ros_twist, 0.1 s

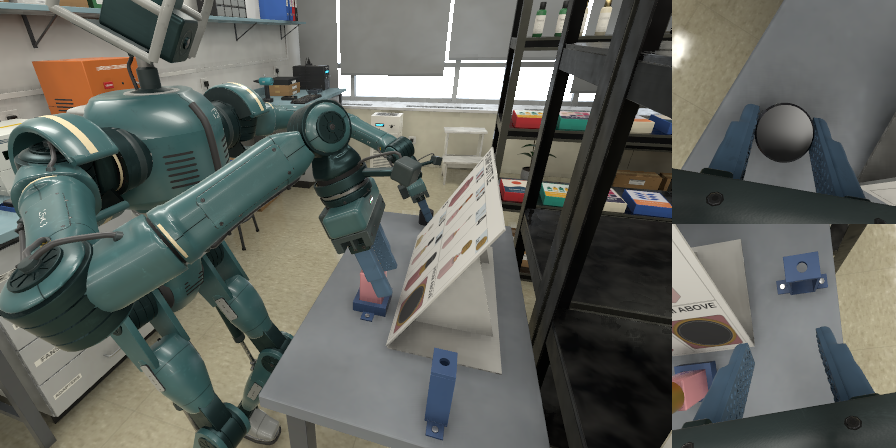R 553 -157 213, 40 6 -91, 15 -99 0, 50. L 521 424 35, 39 16 -91, 39 -92 1, 40. Base. Camera 654 -551 499, -35 81 -46, 92 39 -3

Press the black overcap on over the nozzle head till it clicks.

right_twist: {linear: {x: 0.000, y: 0.000, z: 0.000}, angular: {x: 0.00, y: 0.00, z: 0.00}}
right_gripper: {position: 0.051}
left_twist: {linear: {x: -0.024, y: -0.122, z: 0.102}, angular: {x: 0.00, y: -0.01, z: -0.27}}
left_gripper: {position: 0.030}
cmd_vel: {linear: {x: 0.000, y: 0.000}, angular: {z: 0.00}}
